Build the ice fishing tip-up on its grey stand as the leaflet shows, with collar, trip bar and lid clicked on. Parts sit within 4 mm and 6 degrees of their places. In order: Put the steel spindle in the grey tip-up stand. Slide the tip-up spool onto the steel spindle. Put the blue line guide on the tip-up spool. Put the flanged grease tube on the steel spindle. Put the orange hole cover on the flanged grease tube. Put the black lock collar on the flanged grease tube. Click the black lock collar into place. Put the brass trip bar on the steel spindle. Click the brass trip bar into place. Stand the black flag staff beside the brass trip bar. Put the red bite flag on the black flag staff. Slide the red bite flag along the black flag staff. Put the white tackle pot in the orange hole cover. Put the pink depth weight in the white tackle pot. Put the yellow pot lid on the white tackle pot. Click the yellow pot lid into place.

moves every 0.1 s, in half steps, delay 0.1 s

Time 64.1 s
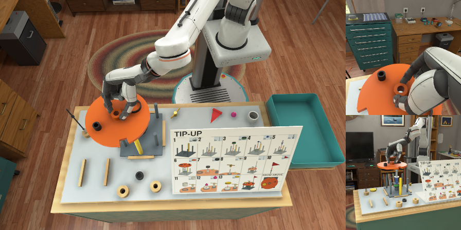C561 R455654341473586457417501555014t521542676i522592677m509564589r486560580l469559572e554581444

R557496554502534498500
R543494541502526498500
R527500527502518498500
R514518516502510498500
R509532509502506498500
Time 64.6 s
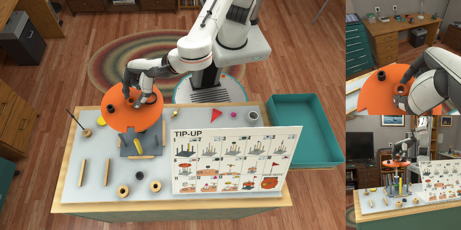C561 R466654351463586465433501574014t522542676i522592677m509564589r486560580l469559572e560578446

R505526505
hold
hold
hold
hold
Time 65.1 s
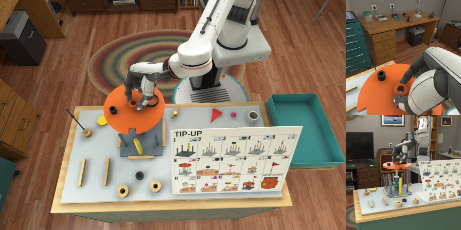C561 R467658352463587467434501575014t521542676i522592677m509564589r486560580l469559572e560578445

R501512506502500500500
R501526506502498500500
R503534506
R502530504t504521494i503480494
R502518504
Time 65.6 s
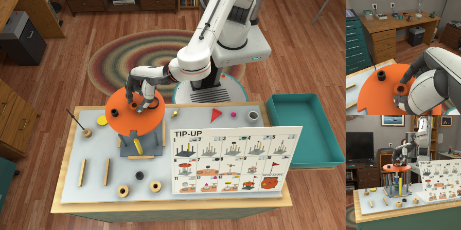C561 R467664352464587467434500575014t522542676i522592677m509564589r486560580l469559572e559579444

hold
hold
hold
hold
R500502504502498500500
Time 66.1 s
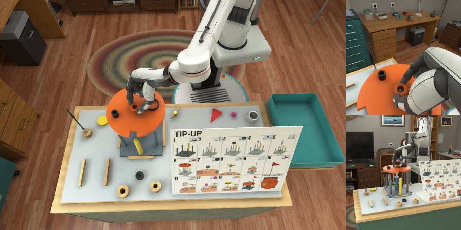C561 R467665352464587467434500575014t523542676i522592677m509564589r486560580l469559572e559579443

R501504506502496500500
R500508504
R502508504500498500500
R502512504
R502510504t501521494
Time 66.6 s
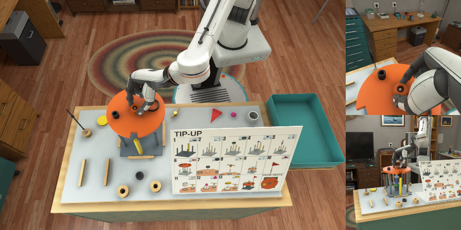C561 R467667352465588467432500573014t523542676i522592677m509564589r486560580l469559572e559579443

R502510504
hold
hold
hold
hold
